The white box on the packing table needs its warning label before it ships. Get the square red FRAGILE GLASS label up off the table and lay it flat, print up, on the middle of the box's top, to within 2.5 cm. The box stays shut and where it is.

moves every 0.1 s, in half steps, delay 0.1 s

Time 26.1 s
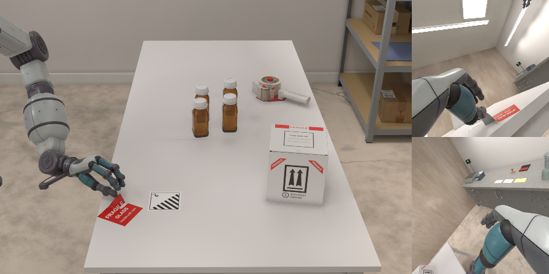C529 R404618450560554560552530420119t521486652i530630654m506630655e277664449 L429748610578549460456587522016t522456652i530420655m506420655e341678723

L517508491515500530500t500503501i500502499m500500499
L511508492517500534500t500505501i500501499
L507508495517500536500
L511504492517500536500t500501501i500503500m500502500
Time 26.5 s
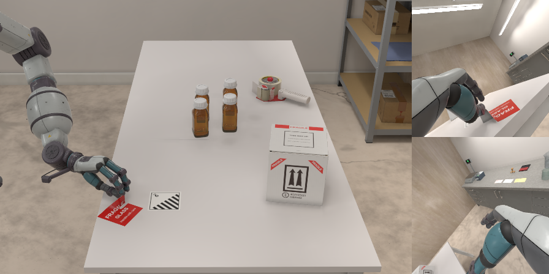C529 R405619450560554560552530420119t521486652i530630654m506630655e277664449 L432751608567566466442575530010t522453651i530424654m506422654e344675725

L509502491517500536500t500497500e566454510
L507504491517500536500t500504502i500500501e592444505
L509504493517500534500t500505501e607436498
L509506495519500536500
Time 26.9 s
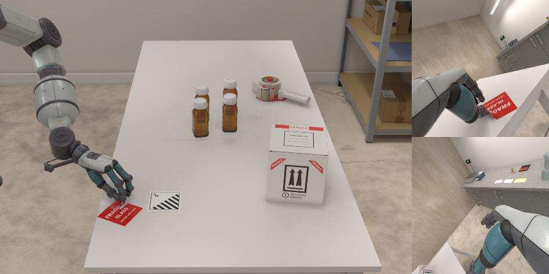C529 R405618450560554560552530420119t521486652i530630654m506630655e277663449 L433752607551582474427557537009t522454652i530426654m506424654e356666727

L509504493519500534500
L509504495517500530500t500501500
L506504497514500524500
L506502497509500519500
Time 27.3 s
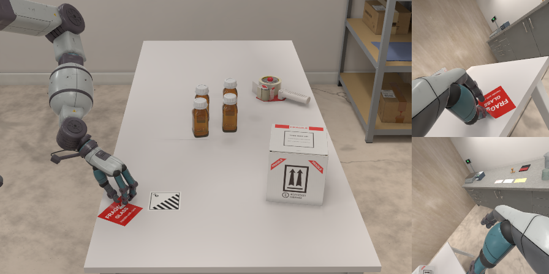C529 R405619450559554560552530420119t521486652i530630654m506630655e277664449 L434754606528595486415531543015t522460653i530425655m506424654e377653724

L502502498506500511500
hold
hold
hold
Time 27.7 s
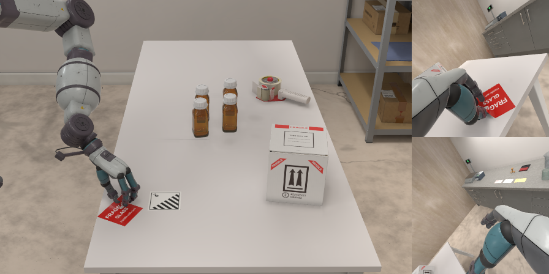C529 R405619450559554560552530420119t521486652i530630654m506630655e277664449 L434755606519598490413522544015t522460653i530425655m506424654e385648721

L500498502t500497500i500504500m500502501
L498500502t500495500i500506500m500504501
L496500503500500502500i500506500m500505500
L494502503t500496500i500506499m500506499
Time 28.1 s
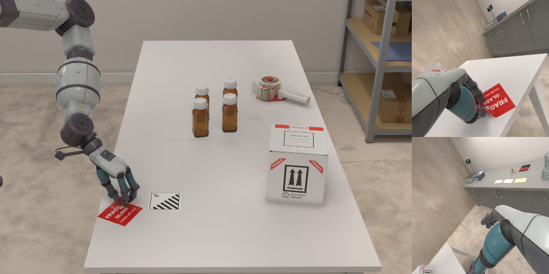C529 R405618450560554560552530420119t521486652i530630654m506630655e277664449 L434755606519598490413522544008t522457653i530429655m506427655e385648722

L496500503t500496500i500506500m500506500
L494500503t500496500m500505500
L496500503t500496500i500503500m500504500
Lt500495500
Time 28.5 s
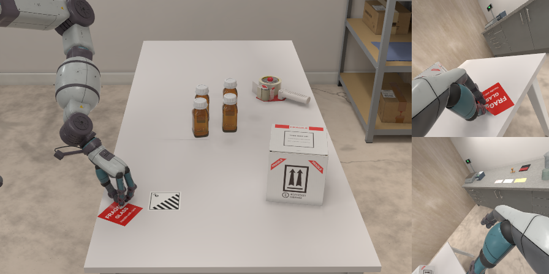C529 R405619450560554560552530420119t521486652i530630654m506630655e277664449 L433755607518598490413521544000t522453654i530434655m506433655e385647722

Lt500491497i500508497m500503498
Lt501482493i499514494m500506496
Lt503475489i499519492m500509495
hold
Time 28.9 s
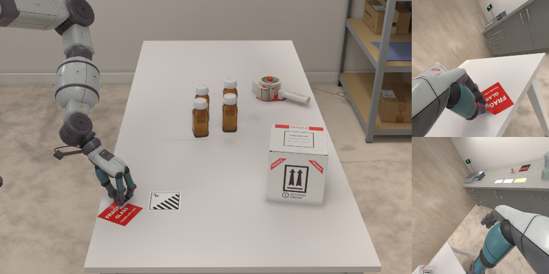C529 R405619450559554560552530420119t521486652i530630654m506630655e277664449 L433755607518598490413521544000t522451653i529436655m506435654e385647722

hold
Li499518492
hold
Lt502476490
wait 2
L495494497513500494500e514506488
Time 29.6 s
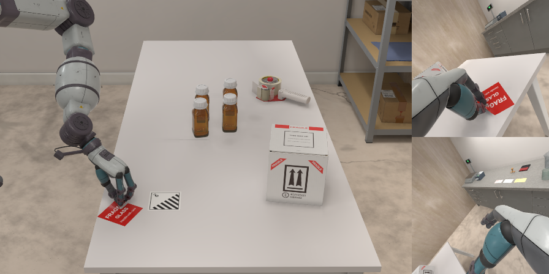C529 R405619450560554560552530420119t521486652i530630654m506630655e277664449 L433755607519598490413521544000t522451653i532436655m505435654e385647722

L495490491525500488500
L494488487530500485500
L492486487532500485500
L492484487532500483500
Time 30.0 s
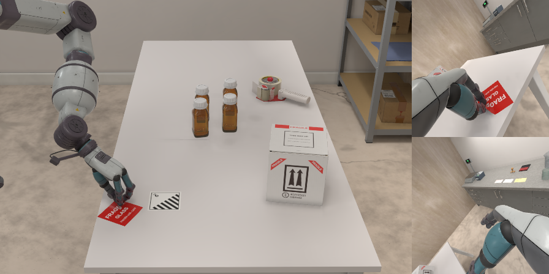C529 R405619450559554560552531420119t521486652i530630654m506630655e278664449 L432754606523597501414520546000t523451653i532436655m505435654e386652719

L492482487530500483500e497556468
L492482487530500483500
L492480485528500486500
L492482489519500491500
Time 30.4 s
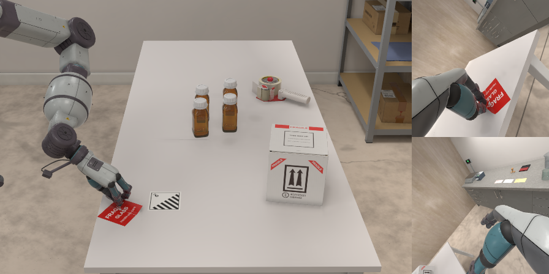C529 R405618450560554560552530420119t521486652i530630654m506630655e277663449 L432753605535590524416519551000t524451653i532437655m505436654e384665713

hold
hold
hold
L493484493511500492500
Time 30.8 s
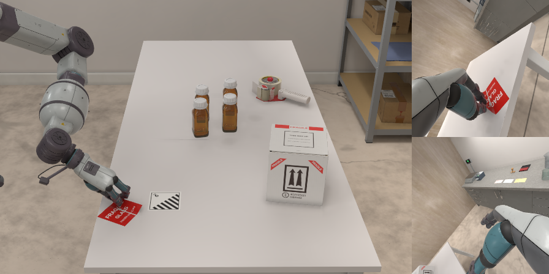C529 R405618450559554560552530420119t521486652i530630654m506630655e277663449 L431753604538587532417518553000t524452653i532437655m505436653e384670710

L492484489522500487500
L492484489519500489500
hold
hold
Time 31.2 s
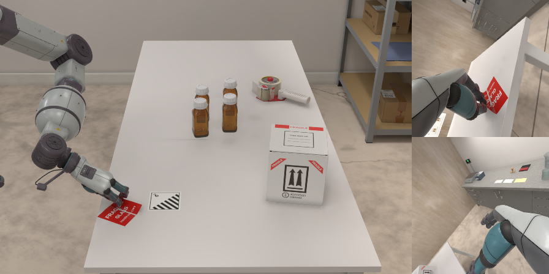C529 R405619450559554560552530420119t521486652i530630654m506630655e277664449 L431752603543581540418517555000t525452653i532437655m505436653e382676706

hold
L493488491513500494500
L490488487523500489500
L491494491519500491500
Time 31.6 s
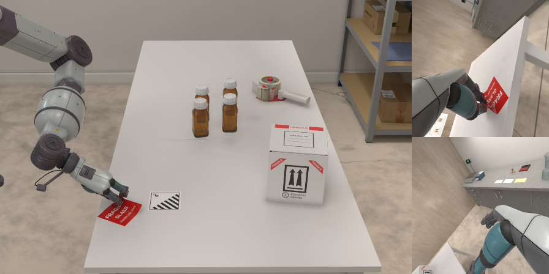C529 R405618450559554560552530420119t521486652i530630654m506630655e277663449 L431751603545578543418517555000t525451653i532437655m505436653e382678705

L496504499
hold
hold
hold
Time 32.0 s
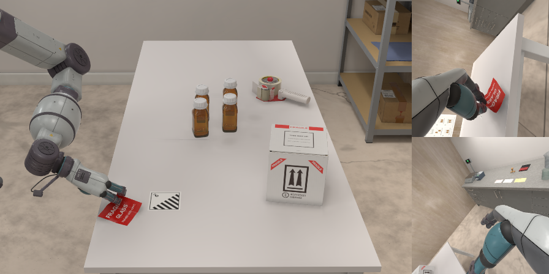C529 R405619450559554560552531420119t521486652i530630654m506630655e277664449 L430750602548573549419515557000t525451653i532437655m505436653e381682702

hold
hold
L500500500
hold
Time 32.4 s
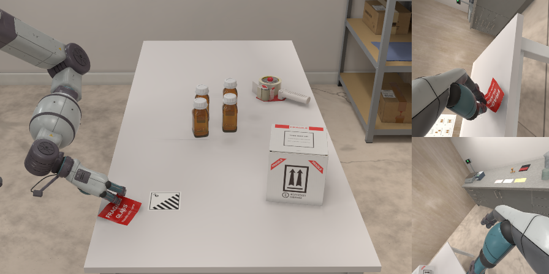C529 R405619449560554560552530420119t521486652i530630654m506630655e277664449 L430750602548573549419515557000t525451653i532437655m505436653e381682702

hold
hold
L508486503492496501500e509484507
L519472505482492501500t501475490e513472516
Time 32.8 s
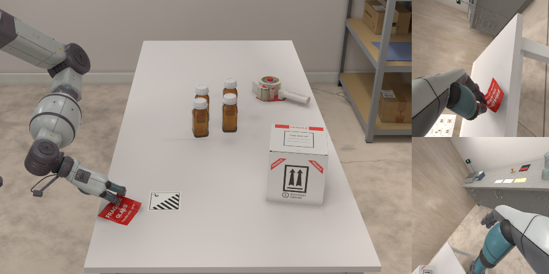C529 R405619450559554560552530420119t521486652i530630654m506630655e277664449 L430750602548573549419515556000t525451653i532437655m505436653e381682702

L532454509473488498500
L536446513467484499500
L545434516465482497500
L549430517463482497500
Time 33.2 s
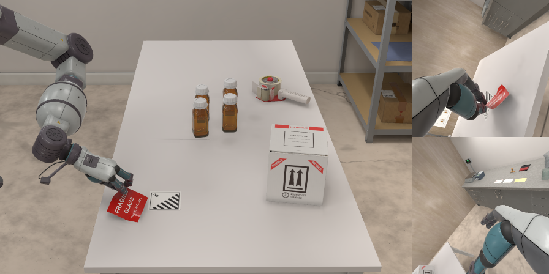C529 R405619450559554560552531420119t521486652i530630654m506630655e277664449 L435742603545580540415524546000t524451653i532437655m505436653e383675706

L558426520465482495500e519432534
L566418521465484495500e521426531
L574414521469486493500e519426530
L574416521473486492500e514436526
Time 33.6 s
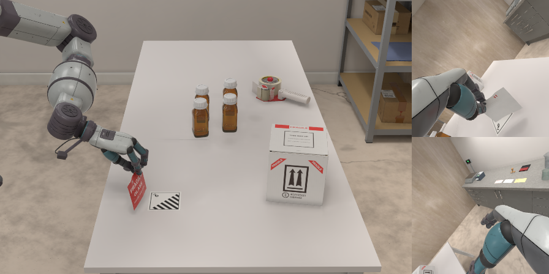C529 R405619450560554560552530420119t521486652i530630654m506630655e277663449 L449725607542588521411537525000t523451653i532437655m505436653e387661714

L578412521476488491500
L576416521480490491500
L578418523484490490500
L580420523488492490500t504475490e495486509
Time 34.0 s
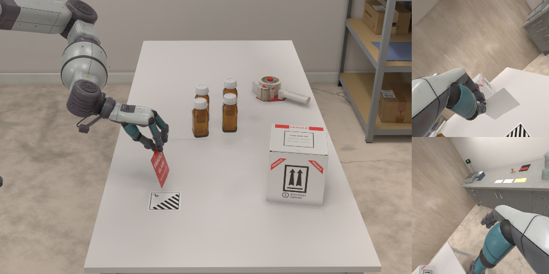C529 R405619450560554560552530420119t521486652i530630654m506630655e277664449 L465707611546588510411545511000t523451653i532437655m505436653e388649719

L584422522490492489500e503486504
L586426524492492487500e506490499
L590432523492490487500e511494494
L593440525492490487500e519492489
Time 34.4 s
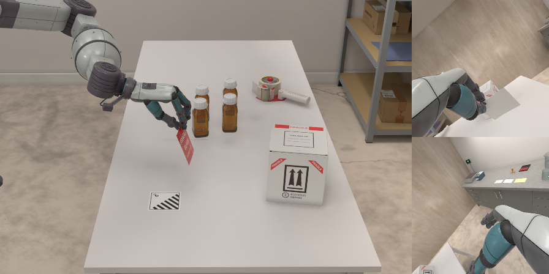C529 R405619450560554560552530420119t521486652i530630654m506630655e277664449 L483691616552585507414552502000t523451653i532437655m505436653e388647720

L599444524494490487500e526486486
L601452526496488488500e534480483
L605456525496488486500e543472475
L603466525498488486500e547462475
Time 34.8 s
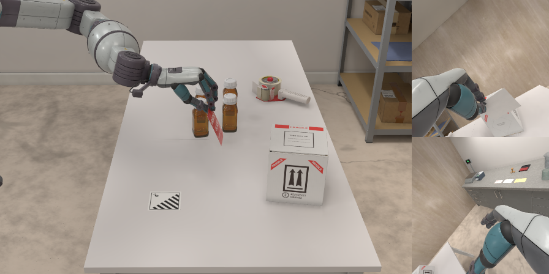C529 R405618450560554560552530420119t521486652i530630654m506630655e277664449 L504680621558581507419558493000t523451653i532437655m505436653e393644717

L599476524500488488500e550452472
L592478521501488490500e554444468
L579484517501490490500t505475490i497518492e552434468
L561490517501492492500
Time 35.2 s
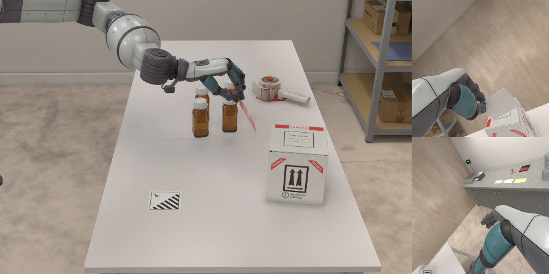C529 R405618450560554560552530420119t521486652i530630654m506630655e277663449 L524675626563577512424564486000t523451653i532437655m505436653e404634711

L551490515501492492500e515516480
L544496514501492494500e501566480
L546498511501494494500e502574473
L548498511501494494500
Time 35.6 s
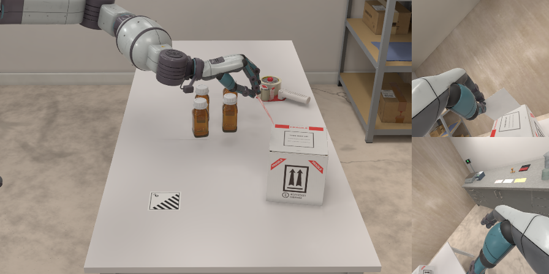C529 R405619450560554560552530420119t521486652i530630654m506630655e277664449 L535673628566574516428568482000t523451653i530437655m505436653e408635706

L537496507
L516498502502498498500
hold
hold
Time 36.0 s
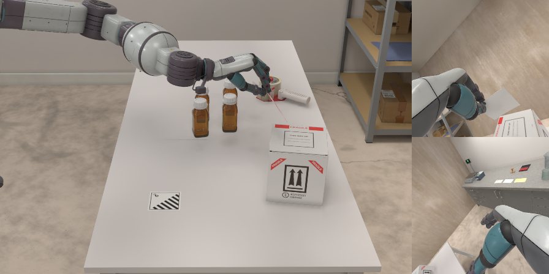C529 R405619449559554560552530420119t521486652i530630654m506630655e277664449 L541672630567572518430569481000t523451653i530437655m505436653e409643702

Lt506475490m501506497
R502514500e504514501 L502514500e491542493
R504538497502500502500e510540502 L502536498500500502500e474618477
R505562495e518566499 L498560500e461682457
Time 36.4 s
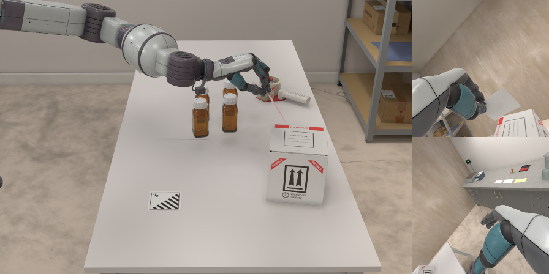C529 R405620450559554560552530420119t521486652i530630654m506630655e277664449 L541674630567572518430569481000t523451653i530437655m505436653e409646701

R504560497502500502500e522574497 L500558502502500500500e455706440
R500548502e521568495 L502548502e454704422
R499532504498500498500e521558493 L502534502499498496500e460686407
R496518503e523548491 L500520502497498494500e469664401
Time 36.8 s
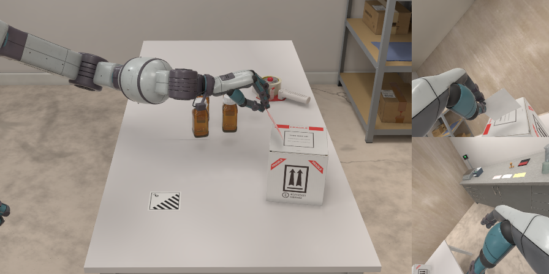C529 R405633449559554560552532421119t521486652i530630654m506630655e281679449 L541687630565574519429568482000t524451653i530437655m505436653e400685690

R496502503498500498500e525532490 L500500500e479636400
R498492500 L500492500e486584421
R500490502500498498500 L502488500t507475490e494534458
hold
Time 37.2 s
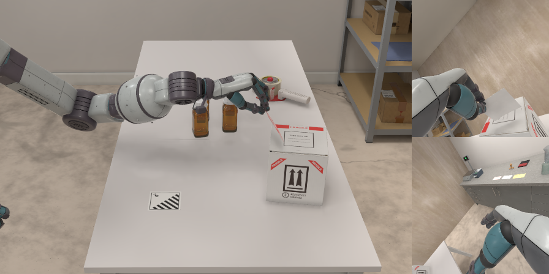C529 R405633449560554559552531420119t521486652i530630654m506630655e285686447 L541687630566573518430569481000t524451653i530437655m505436653e396711672

L498504502
L500502500500500498500
L511504504502502498500
R500504498 L528508512505508495500
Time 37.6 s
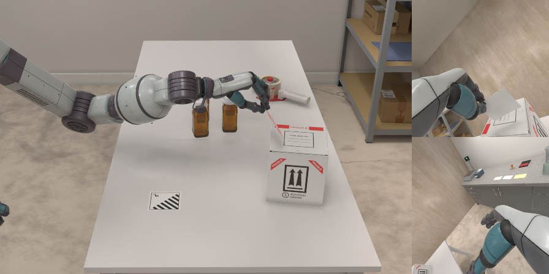C529 R405633450559554560553530421119t521486652i530630654m506630655e285685447 L541687630567572518431569481000t524451653i530437655m505436653e396712670

L550510521507514495500
L567514529509520493500
R502500502 L577514531511524490500
L582516532511526490500e526450539
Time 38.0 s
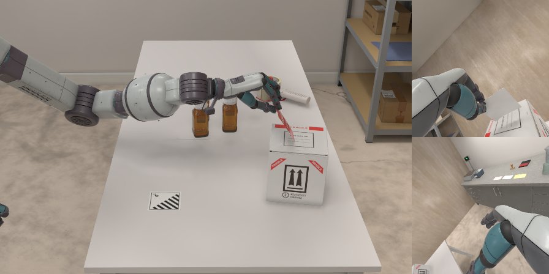C529 R404633450559554560553530421119t521486652i530630654m506630655e285686447 L552689634572568515432573493000t524451653i530437655m505436653e398708674

L575516529509524491500e529448532
L565512527509520493500e527456520
L549514519505514495500
R498502498 L535520507502508500500
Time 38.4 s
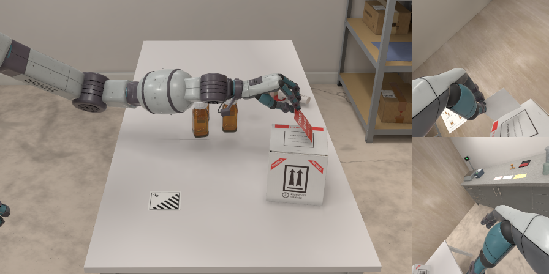C529 R405633450559554560553530421119t521486652i530630654m506630655e285685447 L567692640577563509436577508000t524451653i530437655m505436653e403699680

L524524498501504508500
L516522496503500520500t508475490
L506520501504500530500
R500500502 L500516502505500536500
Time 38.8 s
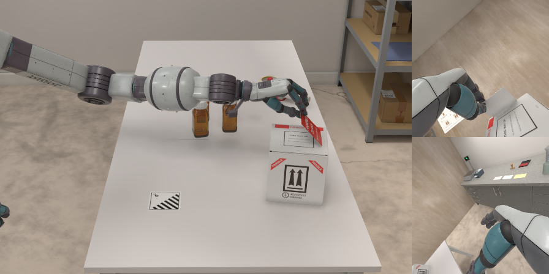C529 R405634449559554560553530421119t521486652i530630654m506630655e285686447 L572697639571570508430571510000t524451653i530436655m505436653e408692681

L496514501504500538500
L498514500504500538500
L500514502506500540500
R500500498 L503510504506500540500
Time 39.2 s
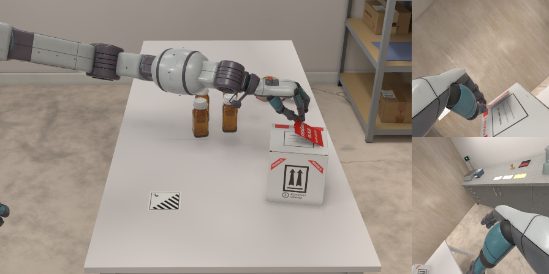C529 R405634450559554560553530421119t521486652i530630654m506630655e285686447 L571701640552585511415550512000t524451653i530436655m505436653e416674687

L503506504504500540500
L504506501504500540500
L506506499506500538500
L508508499506500538500
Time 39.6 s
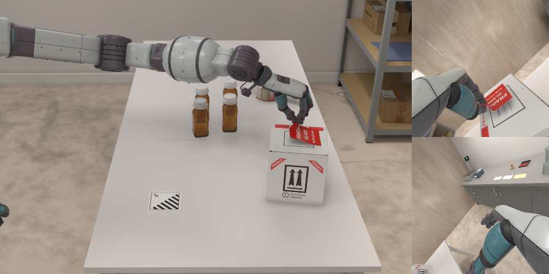C529 R405633450559554560553530421119t521486652i530630654m506630655e285686447 L570703640530594514405528514000t524451653i530436655m505436653e424665682

L508506501505500536500e548498412
L508504501505498536500e550494398
R500500500 L506506497505498534500e547486394
L506506497506500527500
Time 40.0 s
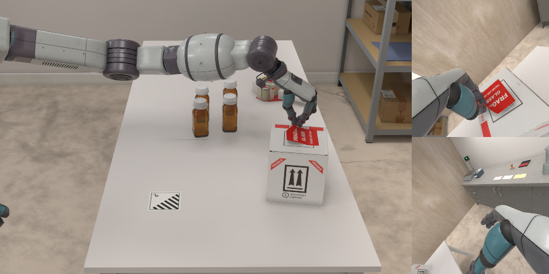C529 R405633450559554560552530421119t521486652i530630654m506630655e285686447 L570705640501598517401498514000t524451653i530436655m505436653e433664664

L504506497505500518500
R500500502
L500500502502500502500
hold
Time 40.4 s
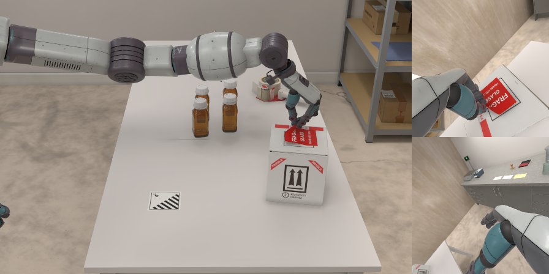C529 R405634450559554560553531421119t521486652i530630654m506630655e285686447 L571706640490598519402487514000t524451653i530436655m505436653e439659651

R500500500
L500502500
L500502500
L500504500
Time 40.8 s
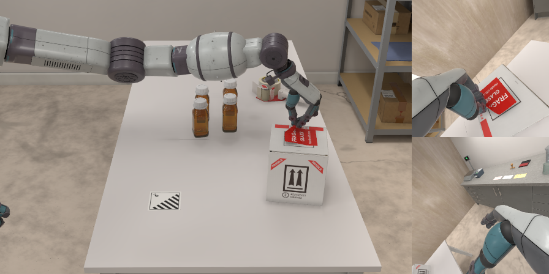C529 R405634450559554560553530421119t521486652i530630654m506630655e285686447 L571706640490598520402487515000t524451653i530436655m505436653e439659651

L500508500
L500510500
L500510500
L500500500
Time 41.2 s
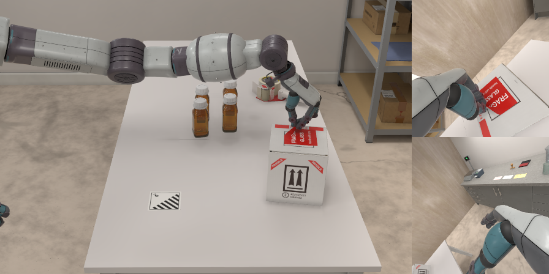C529 R405633450559554560553530421119t521486652i530630654m506630655e285686447 L571707640490598520402487515000t524451653i530436655m505436653e439659651

hold
hold
hold
hold
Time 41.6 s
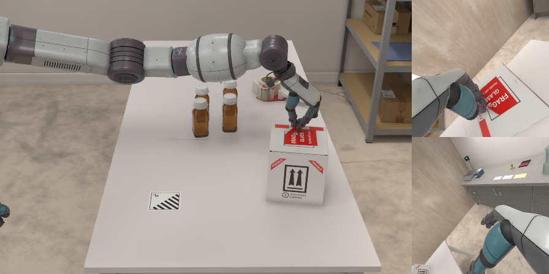C529 R405634450559554560553530421119t521486652i530630654m506630655e285686447 L571707640490598520402487515000t524451653i530436655m505436653e439659651

hold
Lt508477490i498518492m501505498
L498500500t504489496i499509497m500502499
L496500501t499500500i502500500m499500500
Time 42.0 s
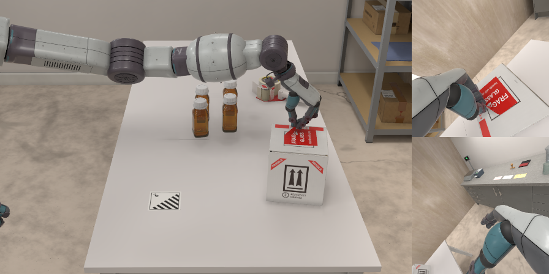C529 R405633450559554560553530421119t521486652i530630654m506630655e285686447 L570707640490598520402487515000t525451653i526436655m506436654e439659651

L494498501t500501500i504499500m500499500
L492500499
L492500501t499501500i500499500m500498500
L492500501t499501500i500499500m500498500
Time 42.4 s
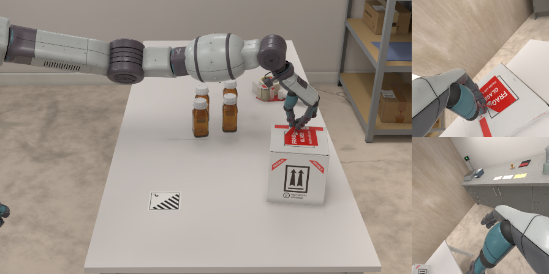C529 R405634450559554560553530421119t521486652i530630654m506630655e285686447 L569707640490598520402487515000t525453653i530435655m505435654e438660653

L494500501t499505500i500494500m500494500
L494500501t498510500i500485501m500491501
L494500501t497514499i500486499m500488501
L492498501t496517499i500489499m500488501
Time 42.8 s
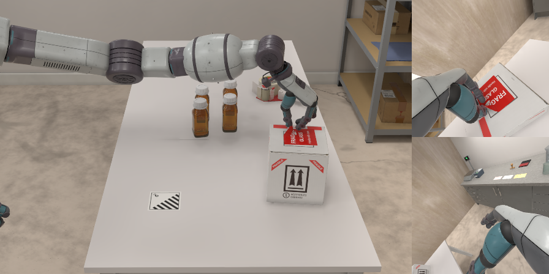C529 R405634450559554560553530421119t521486652i530630654m506630655e285686447 L568707640490598520402487515014t524460653i530424656m505427654e437661655

L492498501t496518498i500491499m500488500
L492498501t497518498i500490500m500489500
L492500501t498517498i500490500m500489500
L492500501t499515498i500491500m500490500
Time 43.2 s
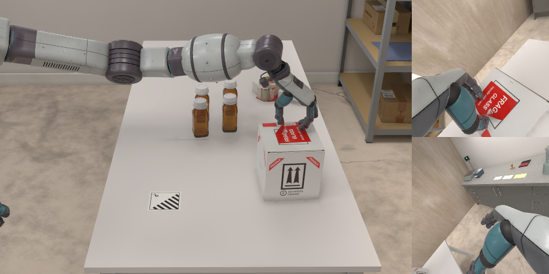C529 R405633450559554560553530421119t521486652i530630654m506630655e285686447 L566707640490598520402487515049t520482652i530412654m505412654e436662657

L492500501t500509499
L494498499t501502500
L494498501t501497501
L492500501t501494501
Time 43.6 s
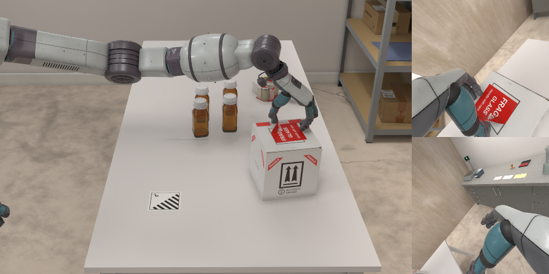C529 R405633450559554560553530421119t521486652i530630654m506630655e285686447 L565707641490598520402487515067t520492651i530405654m505404654e435663659

L494500501t501493501
Lt501494501
Lt501495501
L500500500t501496501
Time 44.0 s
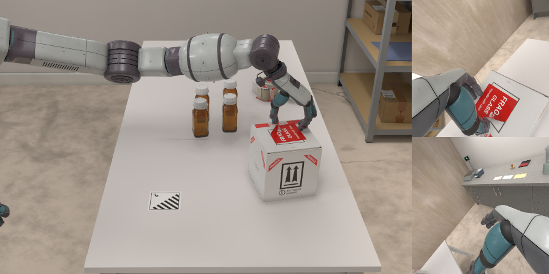C529 R405633450559554560553530421119t521486652i530630654m506630655e285686447 L564707641490598520402487515060t521485652i530405654m505404654e434664661

Lt501496501
hold
hold
Lt501498501
